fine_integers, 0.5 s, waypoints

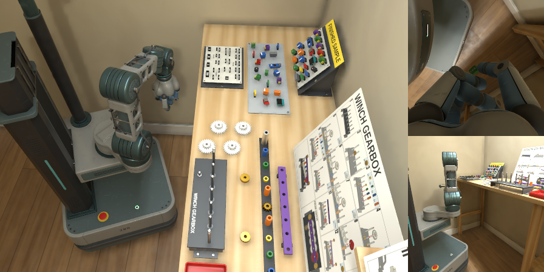R 313 83 609, 0 -1 -100, 93 -36 0, 0, tips 0 14 139, 17 0 160, 0 -20 98, -17 0 160. Base. Camera 178 -912 1725, 17 57 -81, 96 -29 -1
31336,8270,60872,25829,17787,-27,0,0,1366,13936,1665,0,15964,0,-2036,9801,-1658,0,15963,0,0,0

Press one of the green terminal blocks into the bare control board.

31348,8279,65465,25828,17786,-30,0,0,1776,13666,1378,0,15857,0,-2300,9743,-1371,0,15856,-12,0,0
